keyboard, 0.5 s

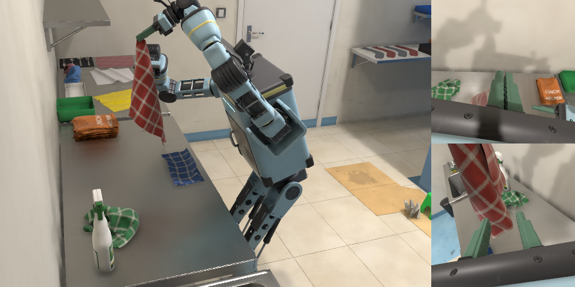R -278 613 1699, -5 39 -92, -100 1 6, 40. L -257 383 1540, -82 56 -10, -12 0 99, 2. Base. Camera 1887, 2 46 89, 100 -3 0

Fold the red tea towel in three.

R> a4 r5 i2 e4 L> a2 w1 q10 z2
